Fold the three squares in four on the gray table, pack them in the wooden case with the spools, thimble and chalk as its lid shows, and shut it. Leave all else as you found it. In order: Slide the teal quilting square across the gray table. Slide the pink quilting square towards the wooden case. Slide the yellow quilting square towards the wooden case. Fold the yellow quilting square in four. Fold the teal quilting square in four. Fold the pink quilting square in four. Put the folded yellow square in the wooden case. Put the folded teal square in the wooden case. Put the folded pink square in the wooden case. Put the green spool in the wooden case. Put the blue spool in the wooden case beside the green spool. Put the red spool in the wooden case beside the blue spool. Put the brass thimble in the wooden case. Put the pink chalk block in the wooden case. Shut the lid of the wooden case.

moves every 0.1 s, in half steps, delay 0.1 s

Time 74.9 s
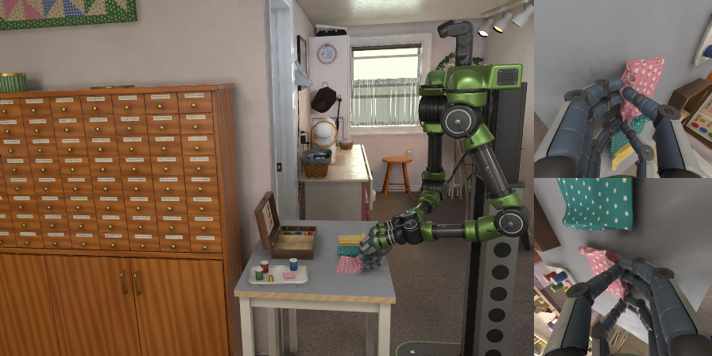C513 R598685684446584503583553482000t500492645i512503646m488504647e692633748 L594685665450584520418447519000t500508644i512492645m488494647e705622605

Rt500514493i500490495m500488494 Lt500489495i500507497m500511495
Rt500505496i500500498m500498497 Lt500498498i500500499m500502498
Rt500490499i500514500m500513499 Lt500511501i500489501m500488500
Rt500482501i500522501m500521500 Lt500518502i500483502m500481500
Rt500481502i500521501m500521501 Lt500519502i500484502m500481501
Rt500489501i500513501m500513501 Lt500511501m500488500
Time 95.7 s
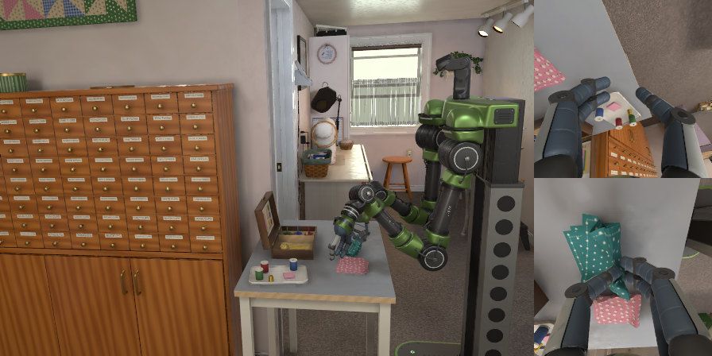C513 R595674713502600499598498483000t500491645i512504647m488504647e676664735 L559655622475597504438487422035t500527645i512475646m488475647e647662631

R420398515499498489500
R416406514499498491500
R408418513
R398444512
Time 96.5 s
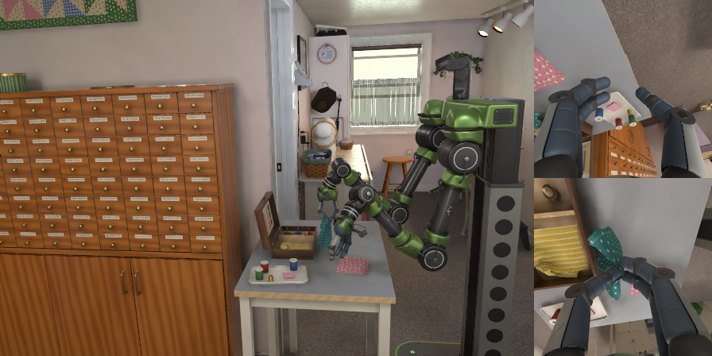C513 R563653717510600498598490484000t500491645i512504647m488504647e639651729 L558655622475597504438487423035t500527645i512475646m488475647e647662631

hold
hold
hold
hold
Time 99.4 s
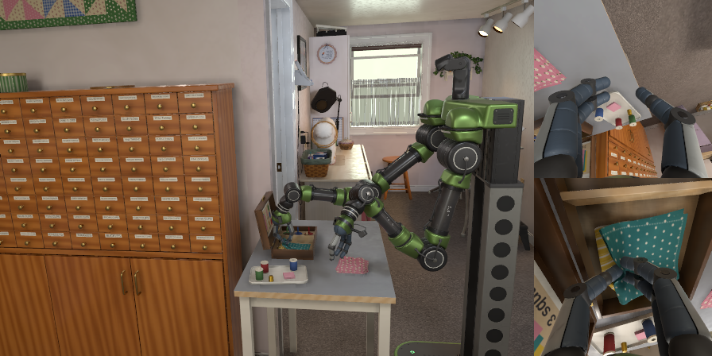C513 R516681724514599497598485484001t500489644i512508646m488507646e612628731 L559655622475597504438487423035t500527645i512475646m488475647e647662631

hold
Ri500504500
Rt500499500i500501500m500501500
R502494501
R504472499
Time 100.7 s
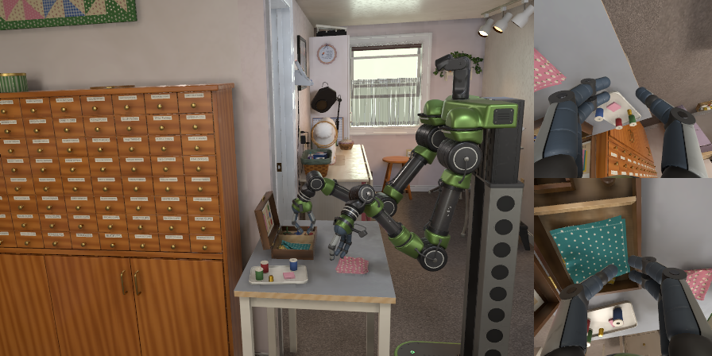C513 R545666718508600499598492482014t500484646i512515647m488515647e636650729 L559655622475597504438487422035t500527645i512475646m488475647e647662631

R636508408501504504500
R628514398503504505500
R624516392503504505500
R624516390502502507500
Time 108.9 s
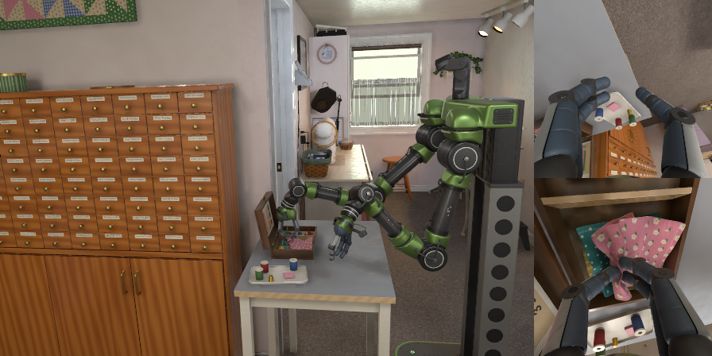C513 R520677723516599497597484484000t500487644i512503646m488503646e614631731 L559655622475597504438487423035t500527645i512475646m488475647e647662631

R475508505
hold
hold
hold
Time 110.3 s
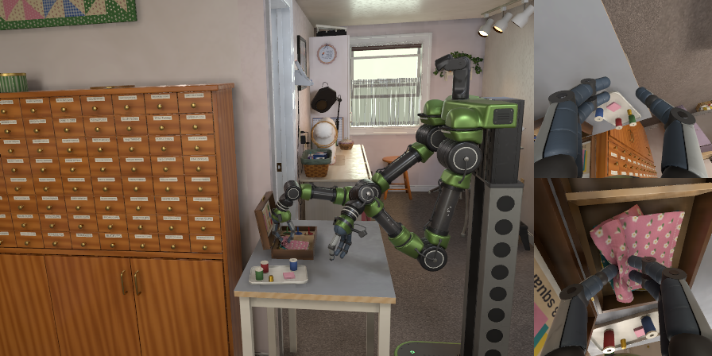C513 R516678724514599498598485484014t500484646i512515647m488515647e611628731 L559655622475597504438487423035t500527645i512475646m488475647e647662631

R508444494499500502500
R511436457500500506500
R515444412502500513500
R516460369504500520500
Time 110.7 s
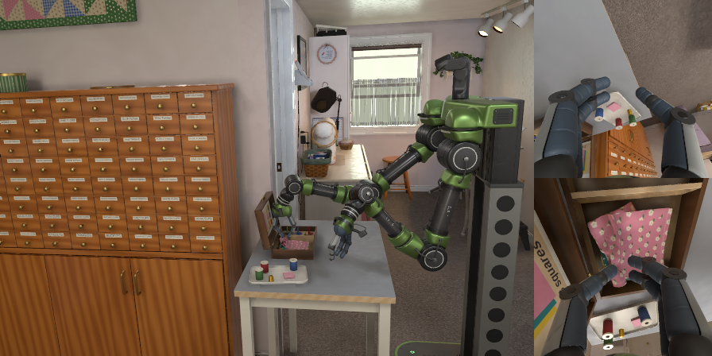C513 R517669718511599498598489484014t500484646i512515647m488515647e613629728 L559655622475597504438487423035t500527645i512475646m488475647e647662631

R514472354504500522500
R509484390503498518500
R505492443
hold
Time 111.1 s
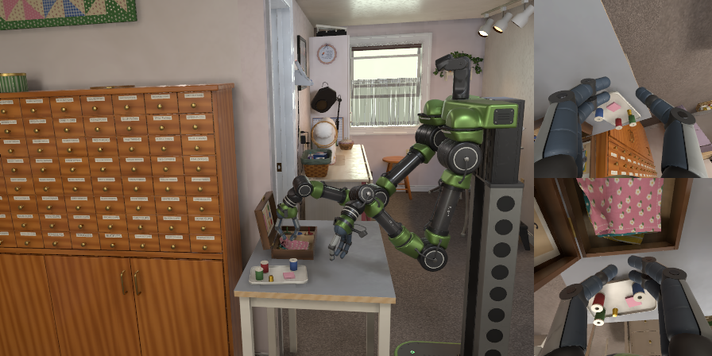C513 R518666698500600500599500484014t500484646i512515647m488515647e617631719 L559655621475597504438487422035t500527645i512475646m488475647e647662631

hold
hold
B500501500
B502510500
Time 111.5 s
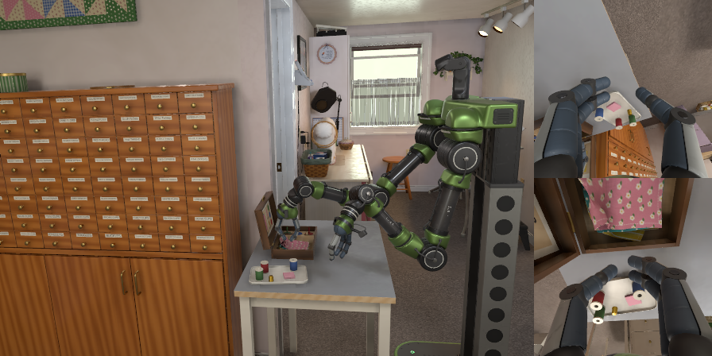C513 R518666698500600500599500485014t500484646i512515647m488515647e617631719 L559655622475597504438487423035t500527645i512475646m488475647e647662631

B504524500
B507538499
B508543499
B508540499
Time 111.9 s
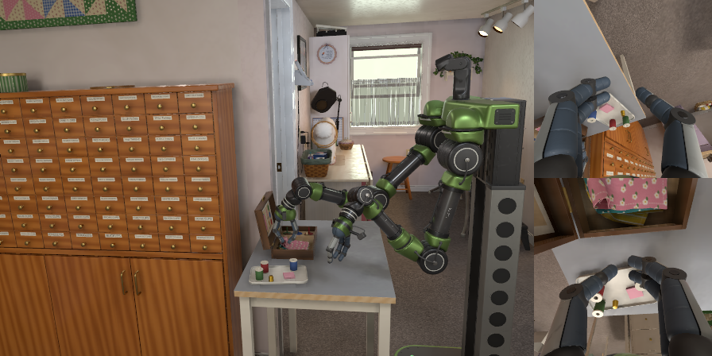C513 R514666685500600500599500484014t500484646i512515647m488515647e612631706 L554655609475597504438487423035t500527645i512475646m488475647e642662618

B505528500
B502512500
hold
B500499500
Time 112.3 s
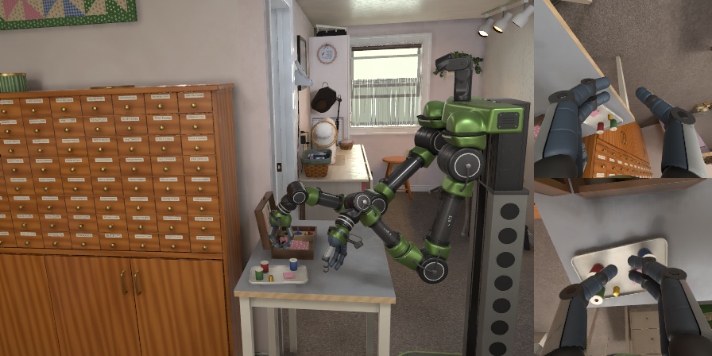C513 R511666678500600500599500484014t500484646i512515647m488515647e610631699 L551655601475597504438487423035t500527645i512475646m488475647e640662611

B500501500
B501503500
B501505500
B501507500
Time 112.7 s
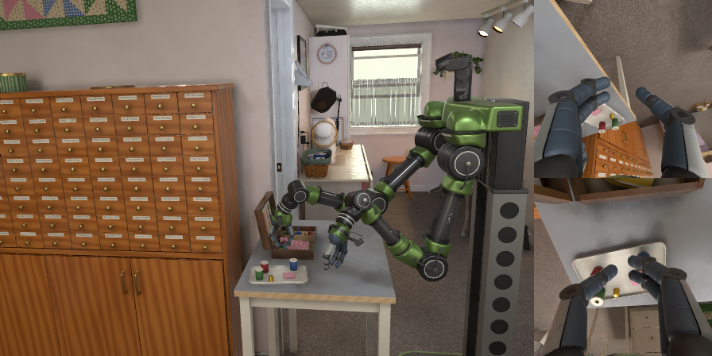C513 R511666677500600500599500484014t500484646i512515647m488515647e609631698 L551655601475597504438487423035t500527645i512475646m488475647e639662610

B501507500
B501506499
B501507499
B502508500
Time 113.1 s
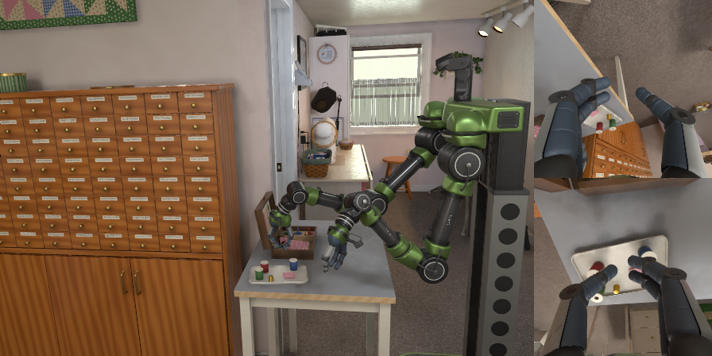C513 R510666675500600500599500484014t500484646i512515647m488515647e608631695 L550655598475597504438487423035t500527645i512475646m488475647e638662607

B502509500
B502509500
B502510500
B502510500
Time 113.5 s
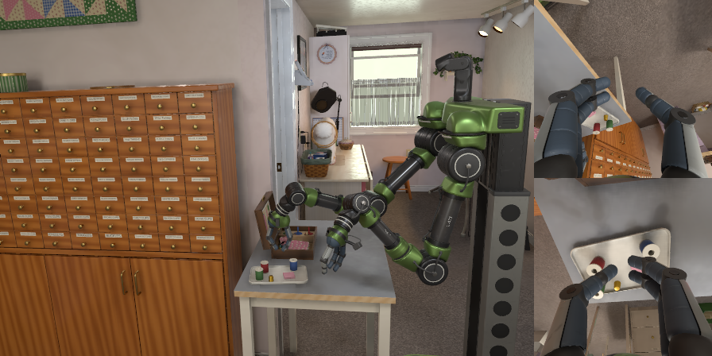C513 R508666671500600500599500484014t500484646i512515647m488515647e607631691 L548655594475597504438487423035t500527645i512475646m488475647e637662603

B502510500
B502510500
B502511500
B502511499
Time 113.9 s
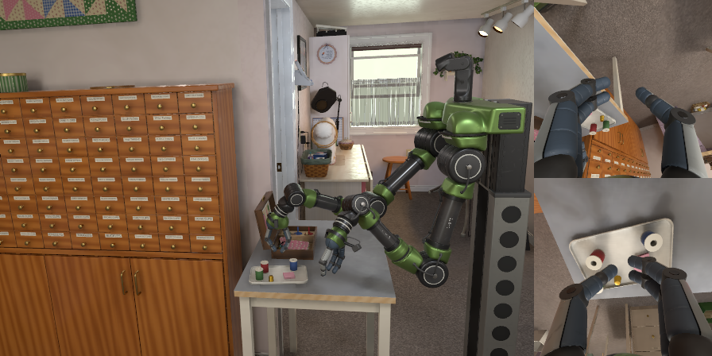C513 R507666667500600500599500484014t500484646i512515647m488515647e605631687 L547655590475597504438487423035t500527645i512475646m488475647e635662599

B502511499
B502510500
B502510500
B502510500
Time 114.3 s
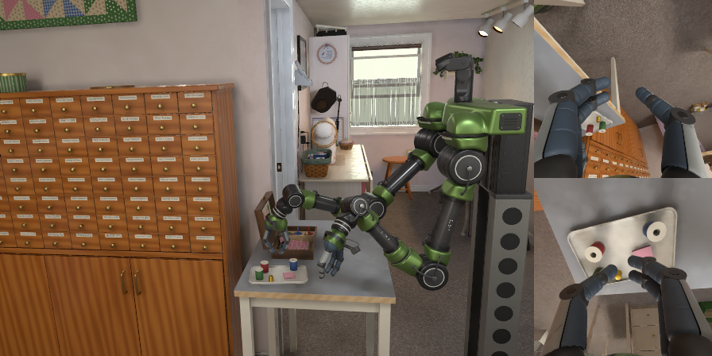C513 R505666662500600500599500484014t500484646i512515647m488515647e604631683 L545655586475597504438487423035t500527645i512475646m488475647e634662595

B501510500
B501510500
B502509500
B502509500
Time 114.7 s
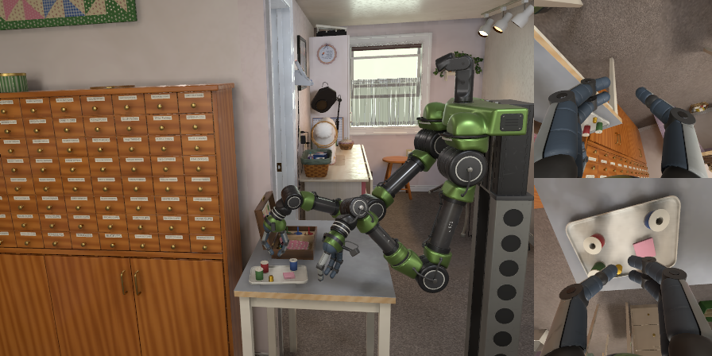C513 R504666658500600500599500484014t500484646i512515647m488515647e602631679 L544655582475597504438487423035t500527645i512475646m488475647e632662591

B501508500
B501507499
B501506500
B501505500
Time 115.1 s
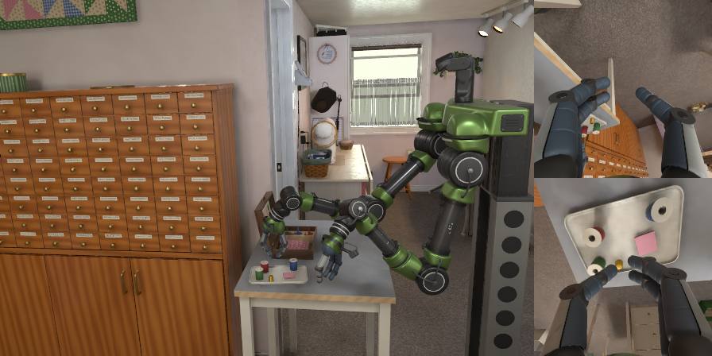C513 R503666656500600500599500484014t500484646i512515647m488515647e601631676 L543655579475597504438487423035t500527645i512475646m488475647e631662588

B501505500
B501504500
B501503500
hold
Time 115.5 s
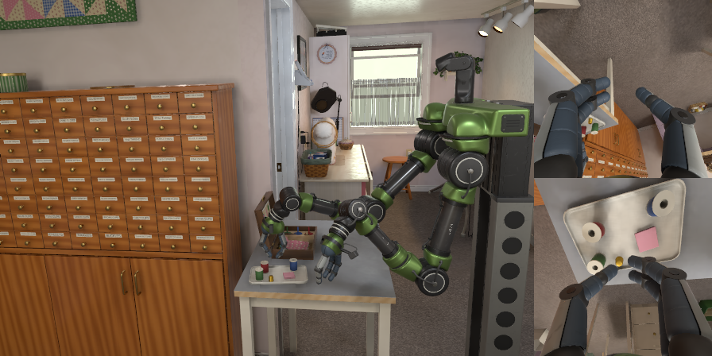C513 R502666654500600500599500484014t500484646i512515647m488515647e601631674 L542655577475597504438487423035t500527645i512475646m488475647e631662586

B500501500
hold
hold
hold
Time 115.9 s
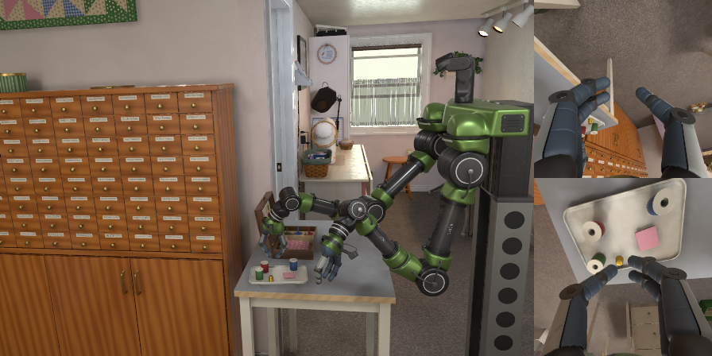C513 R502666654500600500599500484014t500484646i512515647m488515647e601631674 L542655577475597504438487423035t500527645i512475646m488475647e631662586

hold
hold
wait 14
R471498497500490500500t500492500i500508500m500509500
R441496494500480500500t500485500i500515500m500515500
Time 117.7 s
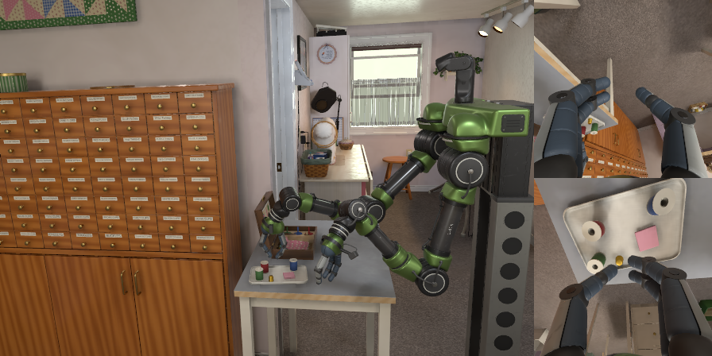C513 R502666654500600500599500484014t500484646i512515647m488515647e600630674 L542655577475597504438487423035t500527645i512475646m488475647e631662586

R417496491500474500500
R417496491499474502500
R443496495499482502500
hold
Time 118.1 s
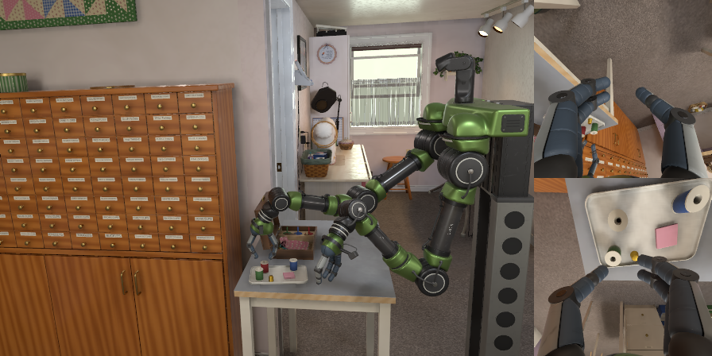C513 R488666652501600500600499499043t500469646i512529647m488529647e589614673 L542655577475597504438487423035t500527645i512475646m488475647e631662586

hold
hold
hold
hold
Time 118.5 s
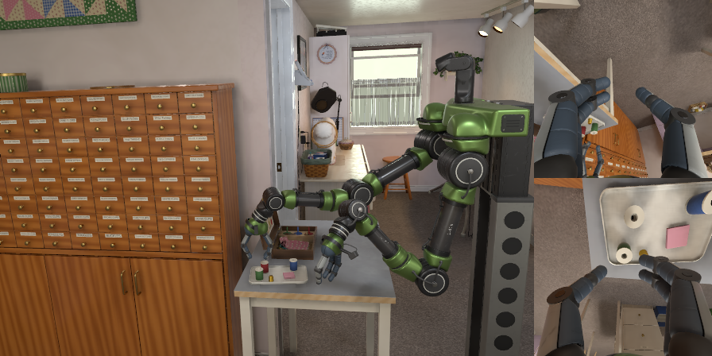C513 R486665652500600500600500501044t500469646i512530647m488530647e588613673 L542655577475597504438487423035t500527645i512475646m488475647e631662586

hold
hold
hold
R505498504
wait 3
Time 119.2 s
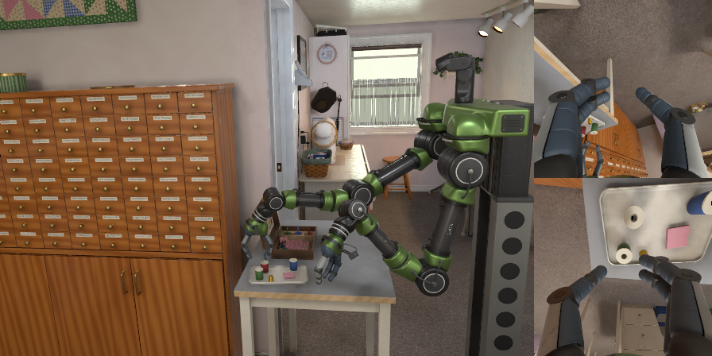C513 R487665652500600500600500501044t500469646i512530647m488530647e589613674 L542655577475597504438487423035t500527645i512475646m488475647e631662586

R504538501
R503576499
R504592499
R504574501
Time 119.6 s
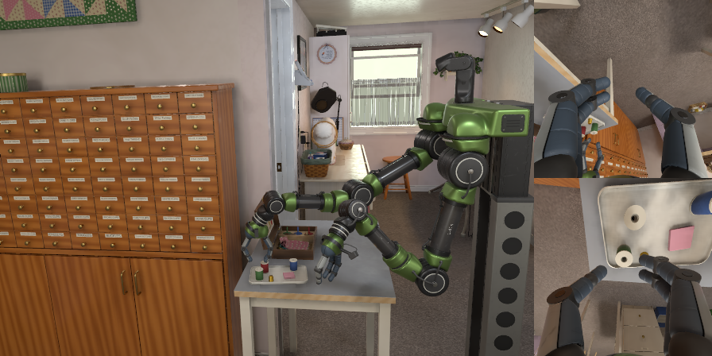C513 R487673652500600500600500501044t500469646i512530647m488530647e588612673 L542655577475597504438487423035t500527645i512475646m488475647e631662586

R504542501
R504516501
hold
hold
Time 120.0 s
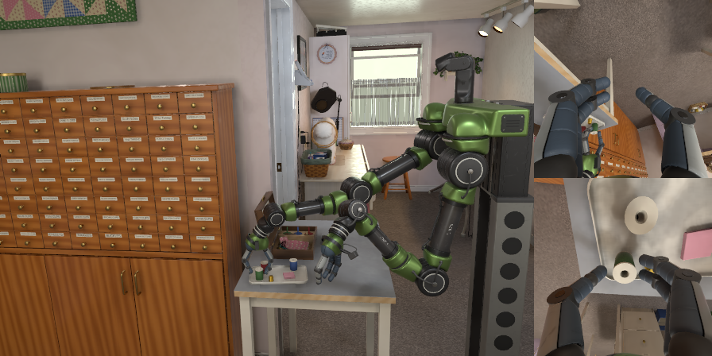C513 R486681652500600500600500501044t500469646i512530647m488530647e587611673 L542655577475597504438487423035t500527645i512475646m488475647e631662586

Rt500504500i500496500m500496500
Rt500505500i500495500m500495500
Rt500505500i500495500m500495500
Rt500505500i500495500m500495500
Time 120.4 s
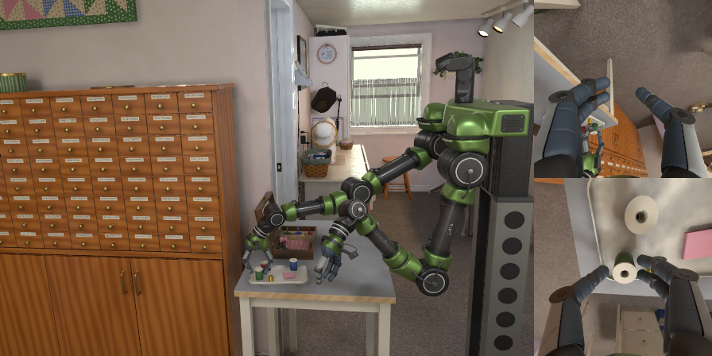C513 R487681652500600500600500501035t500473646i512526647m488525647e587611673 L542655577475597504438487423035t500527645i512475646m488475647e631662586

Rt500505500i500495500m500495500
Rt500505500i500495500m500495500
Rt500505500i500495500m500495500
Rt500505500i500495500m500495500
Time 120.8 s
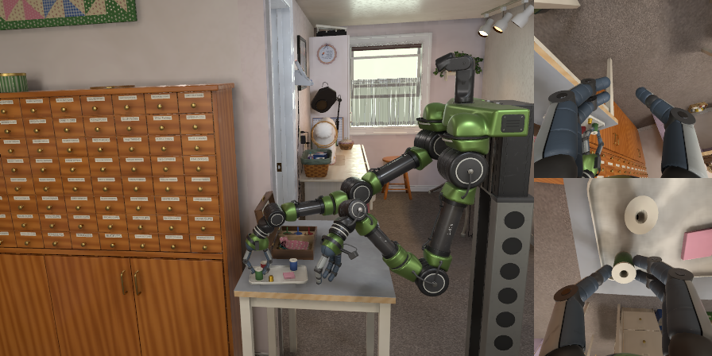C513 R487681652500600500600500501025t500478646i512520647m488521647e587611673 L542655577475597504438487423035t500527645i512475646m488475647e631662586

Rt500500499i500495500m500500499
Rt500503499i500499499m500497499
Rt500506498i500497499m500495499
Rt500510497i500496498m500493498
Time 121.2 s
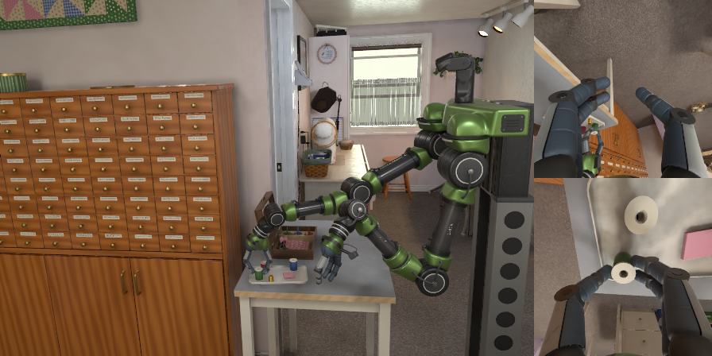C513 R487681652500600500600500501024t500479646i512519647m488521647e587611673 L542655577475597504438487423035t500527645i512475646m488475647e631662586

R503492503t500507498
R503466503
R505432506
R515402519
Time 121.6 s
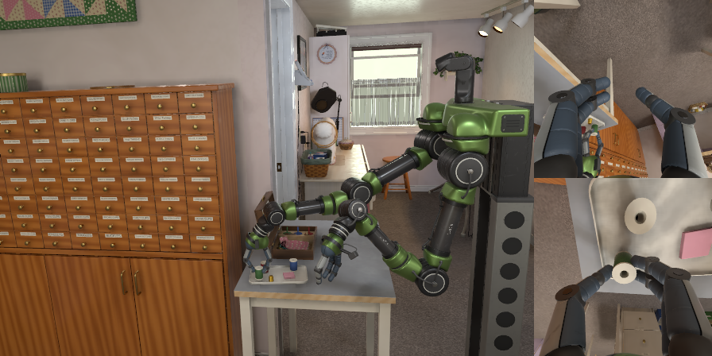C513 R486676652500600500600500501023t500480645i512519646m488520647e588613673 L542655577475597504438487423035t500527645i512475646m488475647e631662586

R529392541500504500500t500507498
R551418577500518500500t500508498i500495499m500493498
R568452605500532500500i500494498m500492497
R580482626501542498500t500509497
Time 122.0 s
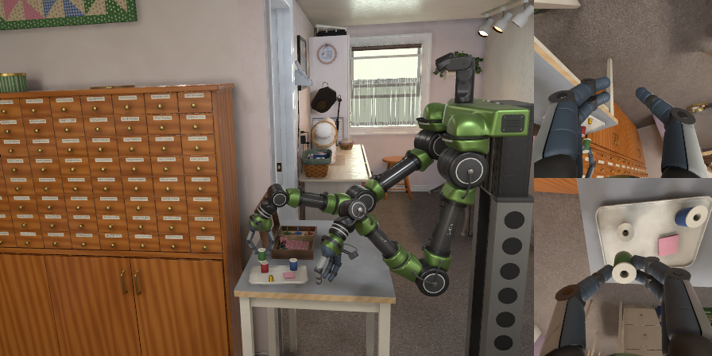C513 R493662663499600500600501492023t500480645i512519646m488520647e594625678 L542655577475597504438487423035t500527645i512475646m488475647e631662586

R583494631501546498500
R582496633501548498500m500492498
R582498633501548498500
R577498635501548498500
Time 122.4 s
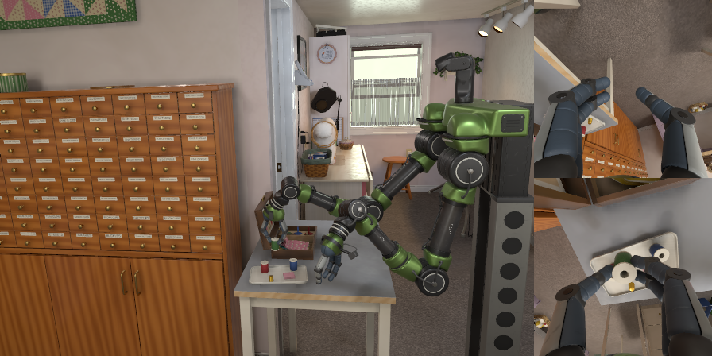C513 R507661685499600500594501466022t500480645i512519646m488521647e604637687 L542655577475597504438487423035t500527645i512475646m488475647e631662586

R568502639501548498500
R549504643501548498500
R533506649501548498500
R520508651500548500500
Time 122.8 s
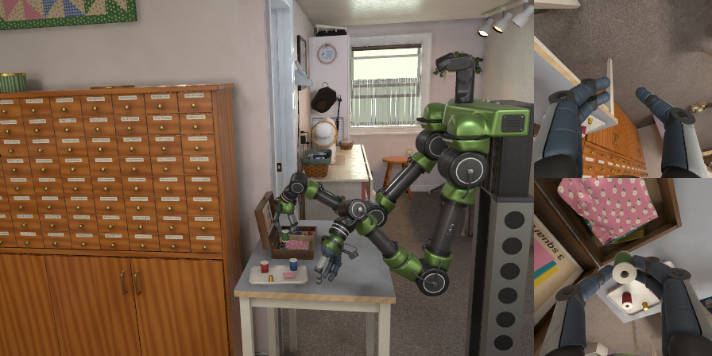C513 R516661709500600499580500441022t500480645i512519646m488521647e609642696 L542655577475597504438487423035t500527645i512475646m488475647e631662586

R515510653500548500500
R511510652502548501500
R511508652503548499500
R509508652502548501500
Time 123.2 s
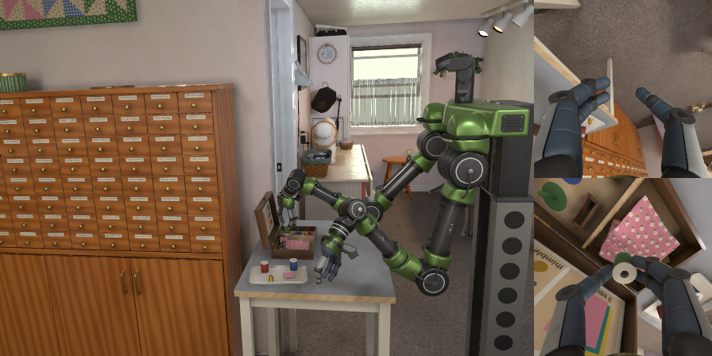C513 R518663736500600500560500420022t500480645i512519646m488521647e608640706 L542655577475597504438487423035t500527645i512475646m488475647e631662586

R509508652500546500500
R509508652502540501500
R510506642502530501500
R511504600502518501500
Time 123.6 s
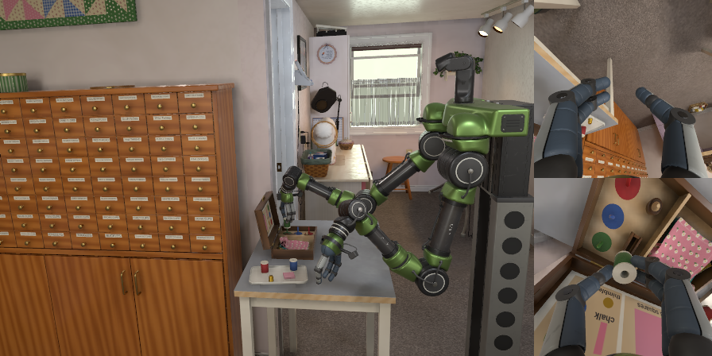C513 R520665762500600500539500408022t500480645i512519646m488521647e605634718 L542655578475597504438487423035t500527645i512475646m488475647e631662586

R507500550
hold
hold
hold
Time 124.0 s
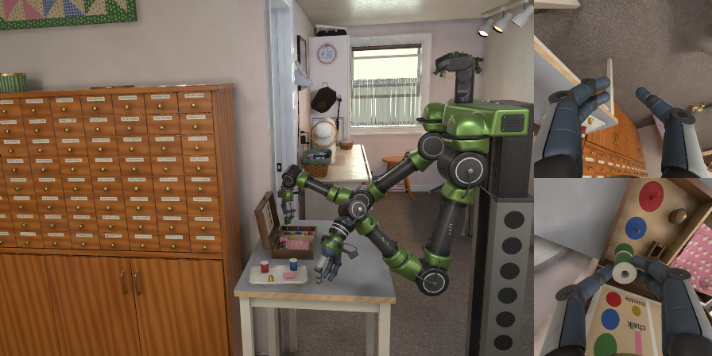C513 R520665769500600500535500406022t500480645i512519646m488521647e604633721 L542655578475597504438487423035t500527645i512475646m488475647e631662586

hold
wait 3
R501498498
R499498496
hold
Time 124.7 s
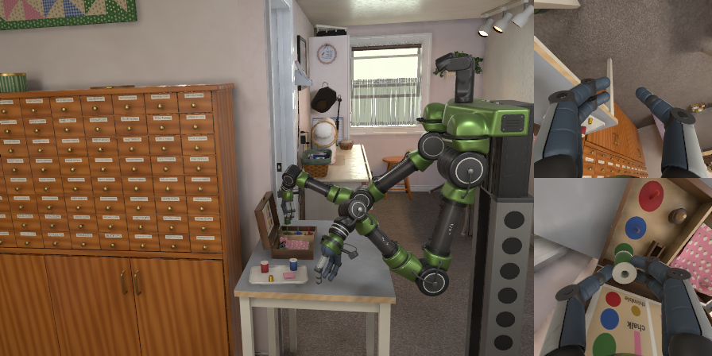C513 R520665768500600500535500406022t500480645i512519646m488521647e604633720 L542655578475597504438487423035t500527645i512475646m488475647e631662586

hold
hold
R499506497
R497518497
R497530497
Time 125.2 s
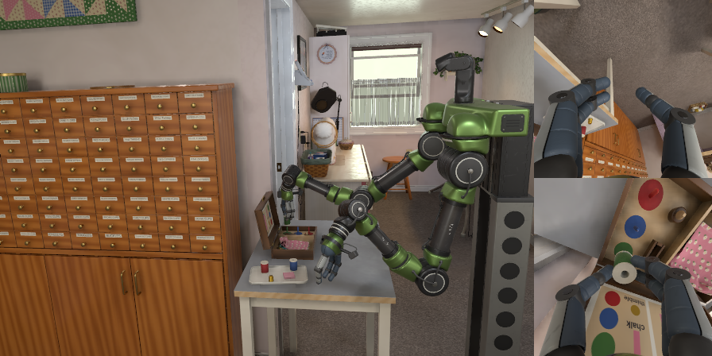C513 R520666768500600500535500406022t500480645i512519646m488521647e604632720 L542655578475597504438487423035t500527645i512475646m488475647e631662586

R499540497
R501548498
R503550499
R503536499
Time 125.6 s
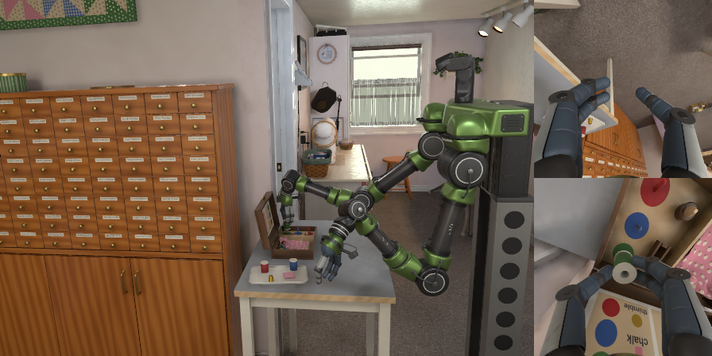C513 R519674768500600500535500406022t500480645i512519646m488521647e605634720 L542655578475597504438487423035t500527645i512475646m488475647e631662586

hold
hold
hold
hold
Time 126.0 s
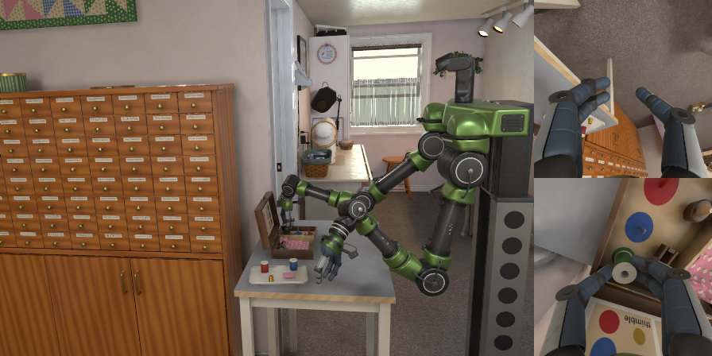C513 R519677768500600500535500406024t500479645i512519646m488521647e605634720 L542655578475597504438487423035t500527645i512475646m488475647e631662586

Rt500504499i500497499m500495499
Rt500501500i500500501m500500501
Rt500499500i500502500m500502500
Rt500497500i500503500m500503500
Rt500496499i500504499m500504499
Rt500495500i500505500m500504500
Rm500503500
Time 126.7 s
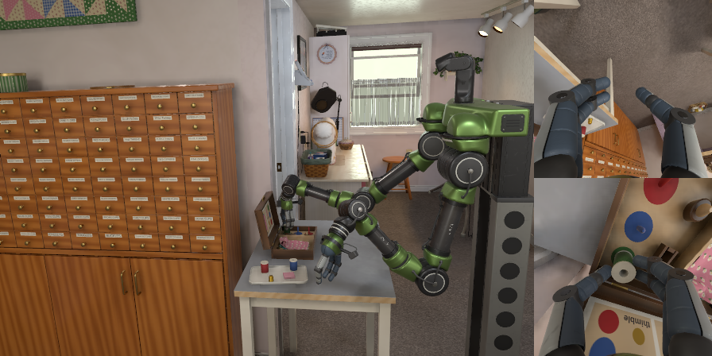C513 R519677767500600500535500406032t500475645i512523646m488525647e605634719 L542655578475597504438487423035t500527645i512475646m488475647e631662586

hold
R503478499
R503442499i500501500
R501418475500498500500
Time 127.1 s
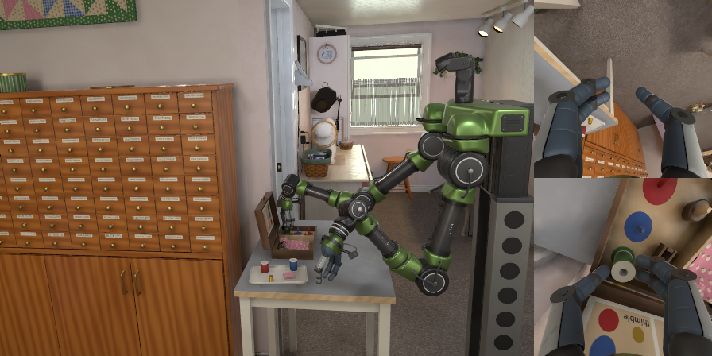C513 R519674767500600500535500406035t500473645i512525647m488526647e605634720 L542655578475597504438487423035t500527645i512475646m488475647e631662586

R504418434500494500500
R506440389500488500500
R505466357500482500500
R506486340501478498500
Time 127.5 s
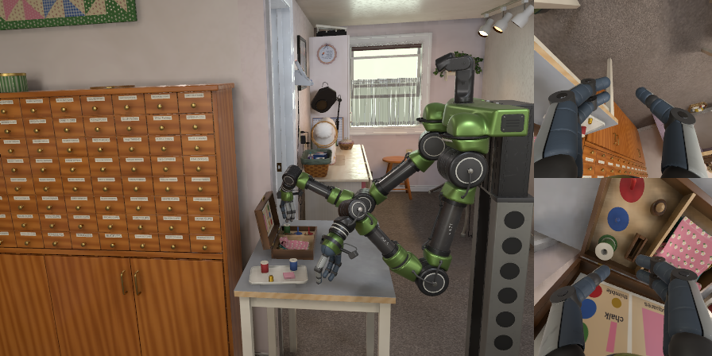C513 R520663752499600500541501409036t500473645i512526647m488526647e605636713 L542655578475597504438487423035t500527645i512475646m488475647e631662586

R505494336499478497500
R508496335498478499500
R507498337498478499500
R507498337500476500500
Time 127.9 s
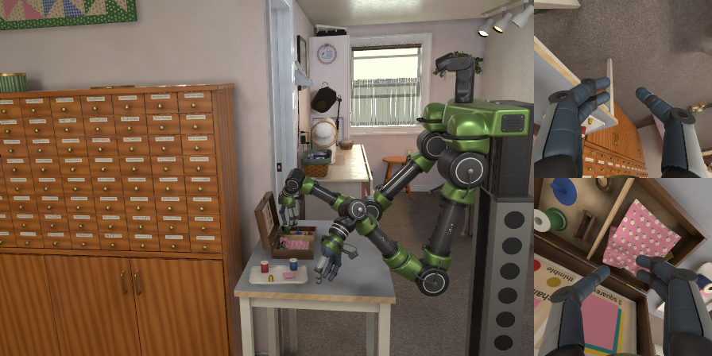C513 R520662724500600500553500415036t500473645i512526647m488526647e608642700 L542655577475597504438487423035t500527645i512475646m488475647e630662586

R505500336500476500500
R505502336498476499500
R507508337498478499500
R507512337498478499500
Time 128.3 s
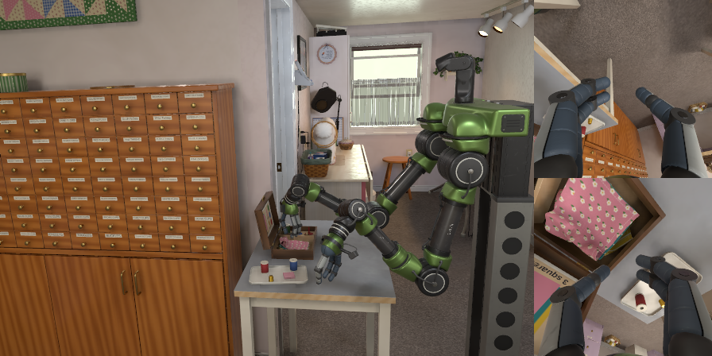C513 R521663695500600500564500423036t500473645i512526647m488526647e610643689 L542655577475597504438487423035t500527645i512475646m488475647e630662586

R507518337500482500500
R506514368500486500500
R504508420
hold
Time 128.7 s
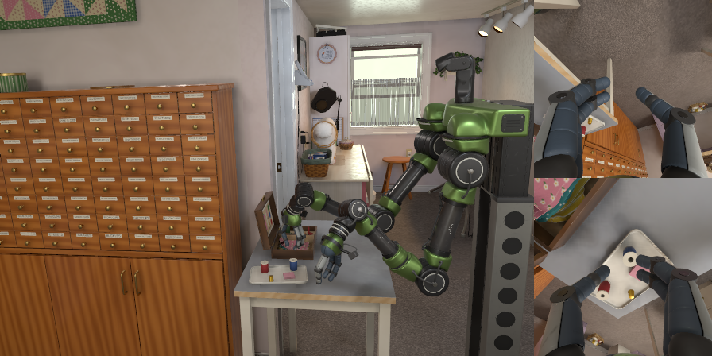C513 R521665671500600501571501430036t500473645i512526647m488526647e611643679 L542655577475597504438487423035t500527645i512475646m488475647e630662586

hold
hold
hold
hold
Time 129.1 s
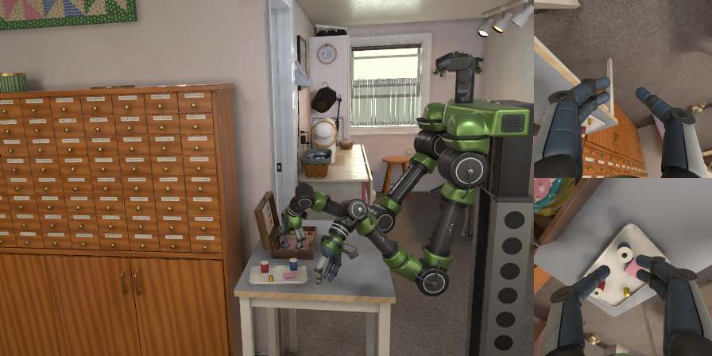C513 R521665671500600500571500430036t500473645i512526647m488526647e611643678 L542655577475597504438487423035t500527645i512475646m488475647e630662586

hold
hold
R503500503
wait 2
R501498503
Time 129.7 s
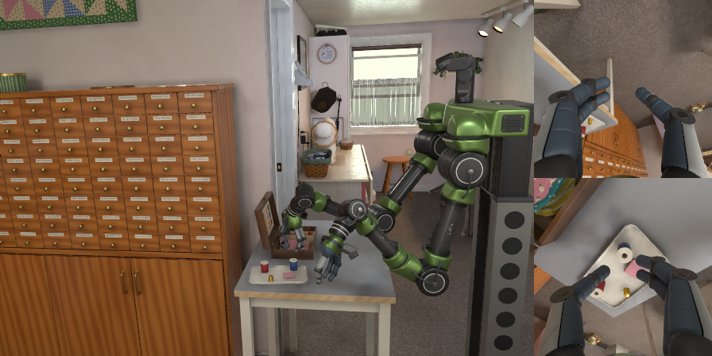C513 R521665671500600500571500430036t500473645i512526647m488526647e612643679 L542655577475597504438487423035t500527645i512475646m488475647e630662586

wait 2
R503540503t500496500i500504500m500504500
R505578506
R505592506
R503574503
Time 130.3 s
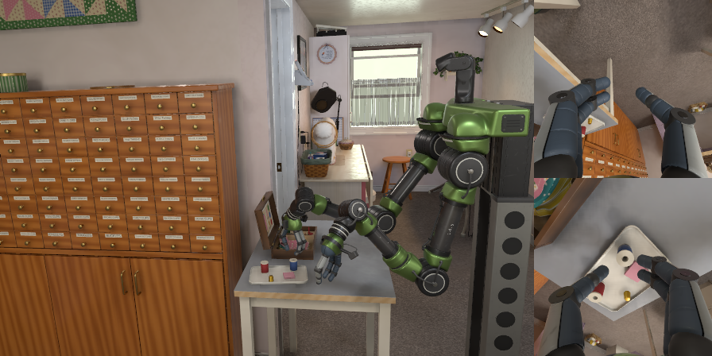C513 R522673671500600500571500430042t500470645i512529647m488529647e614645680 L542655577475597504438487423035t500527645i512475646m488475647e630662586

R504544501
hold
R502504501
hold
